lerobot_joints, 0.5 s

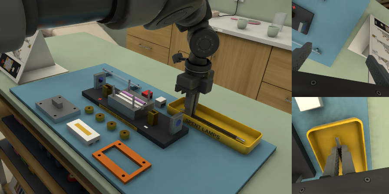R joints 96 20 -130 43 -66 31 -138, 674 -376 879, 0 0 -100, 97 -26 0, 8. L joints 121 -7 -128 54 -76 48 146, 626 70 1098, 0 0 -100, 0 100 0, 110. Torso joints 714. Camera 50 -554 1258, 78 40 -48, 49 -87 7
{"right_j1.pos": 96.1, "right_j2.pos": 20.4, "right_j3.pos": -130.2, "right_j4.pos": 42.9, "right_j5.pos": -66.2, "right_j6.pos": 31.1, "right_j7.pos": -137.7, "right_grip.pos": 7, "left_j1.pos": 120.7, "left_j2.pos": -6.9, "left_j3.pos": -127.7, "left_j4.pos": 53.8, "left_j5.pos": -75.6, "left_j6.pos": 48.4, "left_j7.pos": 146.5, "left_grip.pos": 100, "t1.pos": 713.6}

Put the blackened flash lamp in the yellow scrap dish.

{"right_j1.pos": 96.2, "right_j2.pos": 20.5, "right_j3.pos": -130.2, "right_j4.pos": 43.1, "right_j5.pos": -66.2, "right_j6.pos": 31.0, "right_j7.pos": -137.7, "right_grip.pos": 18, "left_j1.pos": 120.7, "left_j2.pos": -7.0, "left_j3.pos": -127.7, "left_j4.pos": 53.7, "left_j5.pos": -75.6, "left_j6.pos": 48.4, "left_j7.pos": 146.5, "left_grip.pos": 100, "t1.pos": 713.5}
